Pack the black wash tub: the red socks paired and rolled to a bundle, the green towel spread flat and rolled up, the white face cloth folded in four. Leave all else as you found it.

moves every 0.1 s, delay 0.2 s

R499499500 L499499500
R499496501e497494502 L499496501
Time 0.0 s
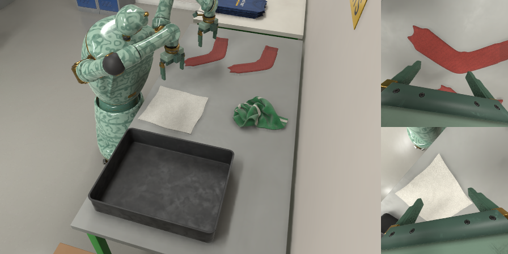C546 R480727557499600500570500572110e424684513 L525735641500600500570500571110e476667693

R498488501e493483507 L498489501e498490503
R498479502499500499500e491474511 L498480502499500499500e498481503
R498476502e491472511 L499477501e500476502
R499481500500500500500e493476510 L500480500500500500500e504477501
R501489498e496484506 L501488499e506484500
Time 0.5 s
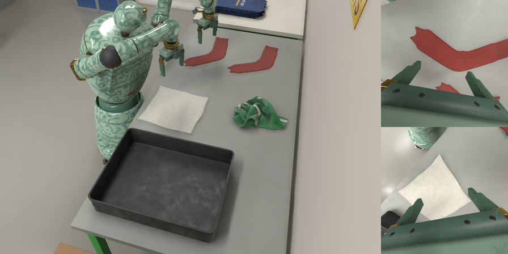C546 R479721558500600499570500572110e421677515 L524729642500600499570500571110e475663693

R502497498e499493503 L501496499
L501500499500500500500
hold
R500498500500500500500
R499498501 L499498501
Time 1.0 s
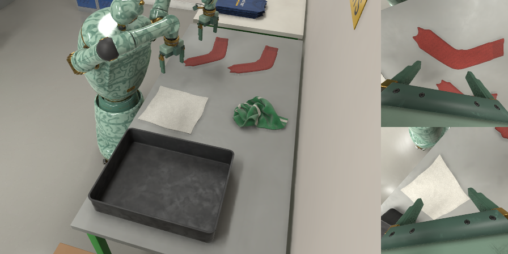C546 R480718557500600500570500572110e419670518 L525726641499600500571501571110e477656693

hold
L500500501
L503501501499500498500
L506503501497501496500e497504505
L509505502494502494500e495505507
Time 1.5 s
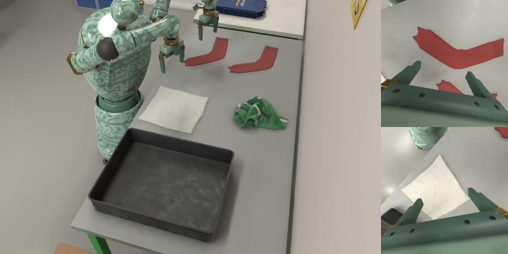C546 R480717557500600500570500572110e419670518 L525726641500600500570500571110e477656693

L513505502493502492500e493507510
L516506503492503490500e493509513
L518507502491504488500e493511515
L520507501490505486500e492513517
L522506501489507484500e491516517
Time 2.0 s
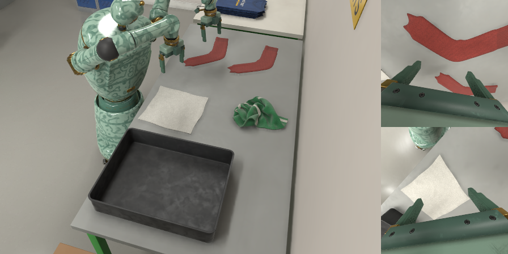C546 R480717557500600500570500572110e419670518 L532729642513598487573499568110e474659698

L523505499488509481500e490518518
L524503496488510478500e490521520
L522500494488512476500e490523520
L518497490487514474500e490525520
L515492486487515472500e491528519
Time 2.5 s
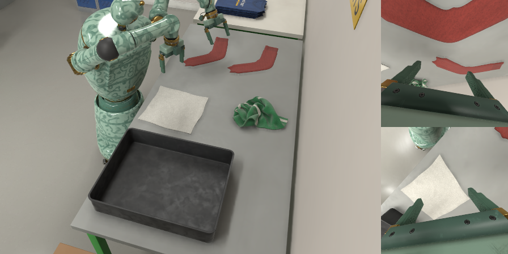C546 R480717557500600500570500572110e419670518 L544732641540584463581486557110e470668707

L511486482487516469500e493531518
L507481479487517466500e496533517
L504475478489516465500e501533515
L503472480493515466500e506530510
L502472480496514468500e511527507
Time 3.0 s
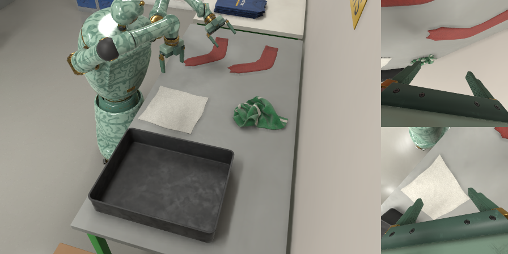C546 R480717557500600500570500572110e419670518 L551725632561542432578452540110e467684717

L501474481498514471500e514525504
L497475481499514472500e515524503
L490477478500516470500e517525501
L486483477501516471500e517523500
L484488479502515474500e516520498
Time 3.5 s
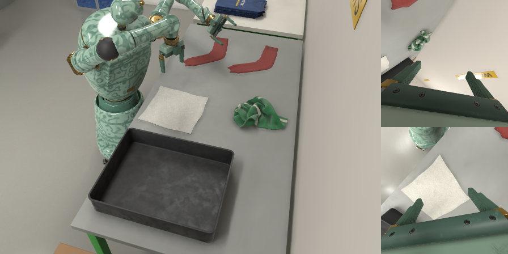C546 R480717557500600500570500572110e419670518 L551711621553504415550417527110e472697721

L481492480503515475500e516518497
L480496481504515477500e516515496
L479500482505515479500e515513496
L479503484505514480500e514512496
L482506486505512482500e514510494
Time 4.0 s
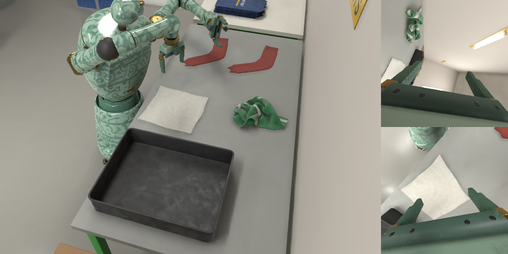C546 R480717557500600500570500572110e419670518 L542707610525490404512402513110e481708720

L484508488506511484500e513508494
L486509490506510486500e512507494
L488509492506509488500e509506497
L490508494505507490500e508504496
L492507495504505492500e506503497
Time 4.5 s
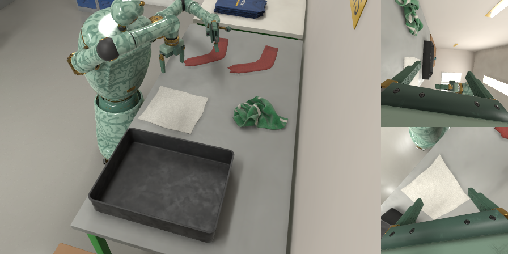C546 R480717557500600500570500572110e419670518 L533711603502496400483401503110e488713717

L494506497503504494500e503503499
L496504499502503496500
L498502499501502498500
hold
hold
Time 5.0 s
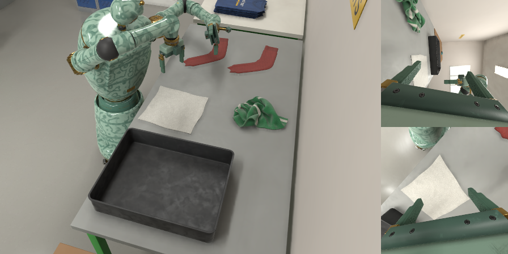C546 R480717557500600500570500572110e419670518 L530714602494502400472404499110e491715716

hold
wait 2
L499499501
hold
hold
L499499500
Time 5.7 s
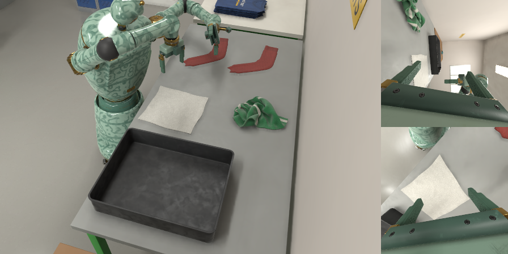C546 R480717557500600500570500572110e419670518 L530714601494502400472404499110e491715716

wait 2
L499499499
L496500496501503499500
L492502490502508499500e513503493
L488504484504513498500e522505487
L484505479506517498500e530504480
L481508476509519497500e535501475
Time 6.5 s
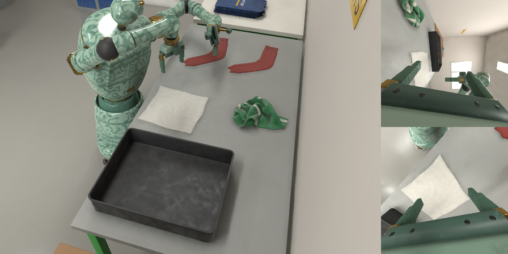C546 R480717557500600500570500572110e419670518 L527715599486505401471404500110e494715714

L479511475512521495500e537497469
L478515475516523494500
L480518475521523492500
Re500500500 L484518477525521490500e537481450
L490517480528517487500e531472448
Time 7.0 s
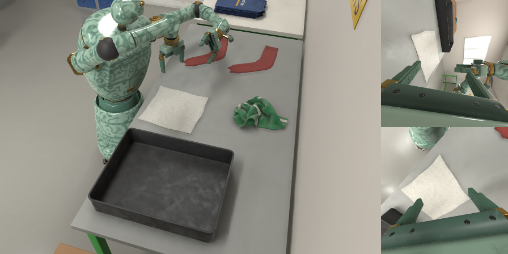C546 R480717557500600500570500572110e419670518 L517721586452528417461408491110e512714700

L497514483530512483500e524466447
L503511485532508481500
L509505487532503479500
L512497489529498478500
L514490491526494478500
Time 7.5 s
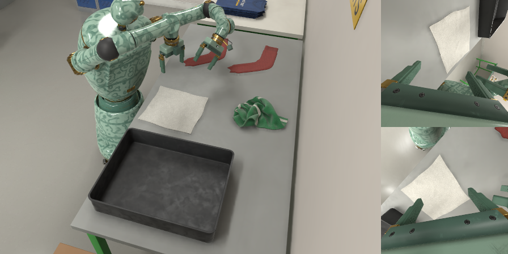C546 R480717557499600500570501572110e419670518 L516729576451577459434437460110e527700672

L514485492522492479500
L512483493517491480500e490471466
L509483495513491483500e490478474
L506485497509493487500e490481480
L504489498505495491500e493488487
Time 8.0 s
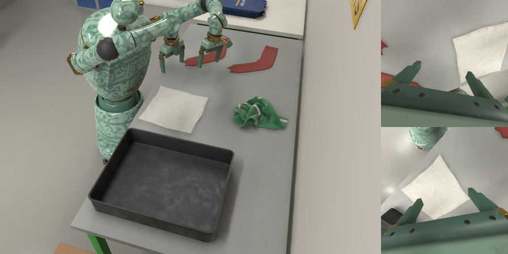C546 R480717557500600500570500572110e419670518 L523723572488599493426487434110e525681648

L501495499502498495500
L500498500501499498500
hold
hold
hold
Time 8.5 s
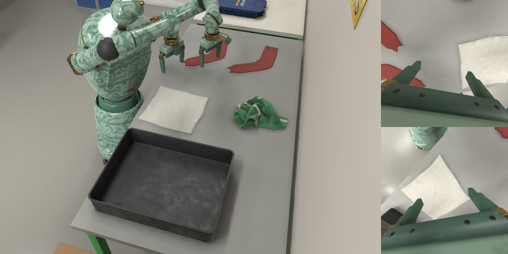C546 R480717557500600500570500572110e419670518 L525719571500600500430500428110e522675642

R496500495500512500493 L500500500500500500493
R492500489500525500481 L500500499500500500481
R488500483501538500500
R486501480501547500469 L499499501499501500488
R484501478500551500500 L499499501
R484501478499552500471 L500499500500500500488
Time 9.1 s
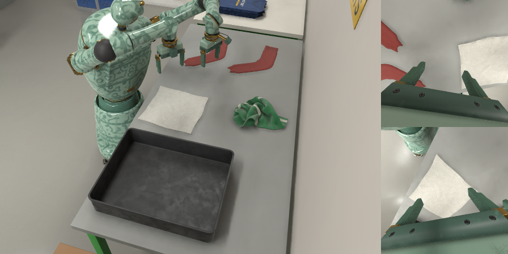C546 R477717553500600500590500544110e416670514 L525719570500600500430500428091e522675642

R484500478500552500500 L499499500
R484500478500552500492 L499499501500500500492
R484501478500552500500
R485501478500552500497 L500499500500500500497
R485501477500552500500
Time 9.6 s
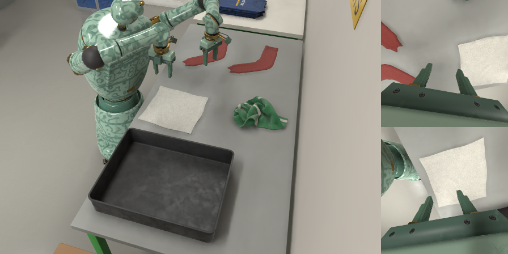C546 R469718541500600501588500452059e406672505 L525719570500600500430500429059e522675642

R484500477500552501500 L499500500
R484500478500552501500
R484500478500552500495e480501491 L500499501500500500495
R484501478499552500500
R484501479499551500500 L499499501
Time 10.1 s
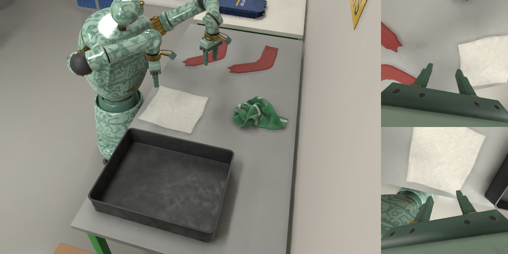C546 R461719529500600501510501400056e396674498 L525719570500600500430500429056e522675642

R487501482500542500500
R491500487500531500500 L500500500
R495499493500518501500
L500499500
hold
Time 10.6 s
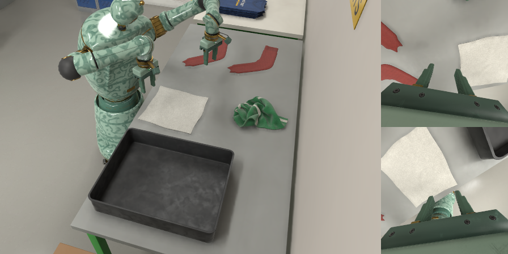C546 R454719518501600500434501425051e386676494 L525719570500600500430500429051e522675642

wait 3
R499500501
R499499501
R499499501
hold
hold
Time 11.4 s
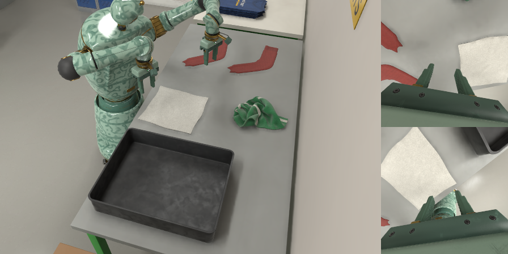C546 R454719518500600500430500428051e386676494 L525719570500600500430500429051e522675642

hold
B500501503
B501504514
B501509528
B501514543
B502518555
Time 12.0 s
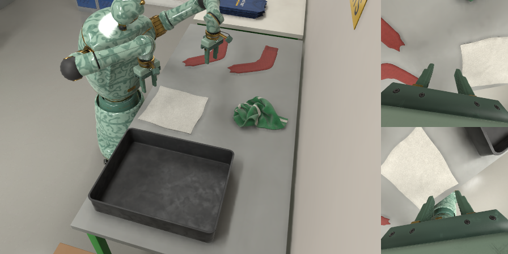C546 R457719520500600501432500426051e389676494 L527719574500600500432500427051e522675645

B502520564
B502522570
B502523573
B501523573
B501522569
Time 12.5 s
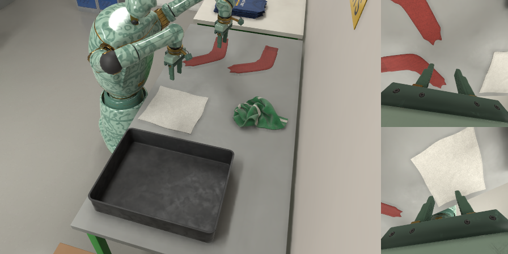C546 R487719546499600500450500413051e424676504 L544719615500600500450500413051e523675679

B502520561
B502516550
B501512538
B501508523
hold
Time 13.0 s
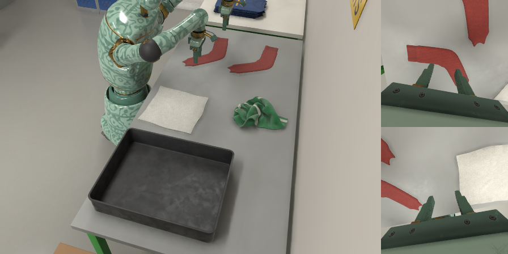C546 R511719578499600500471500404051e460675524 L550719658500600500471500404051e515675718

hold
hold
hold
hold
hold
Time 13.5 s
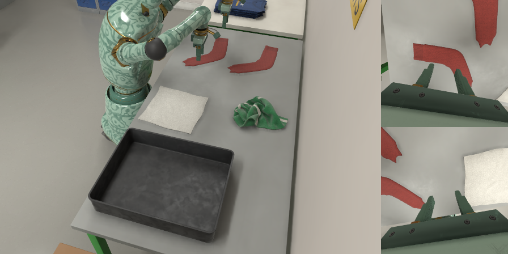C546 R513719582499600500474500404051e466675529 L550719663500600500473500404051e513675724

hold
hold
hold
R506503504500492500500 L508503502499500498500
R513507509500483500500 L519507503499501496500
R520511515500475500500 L529512506498501494500
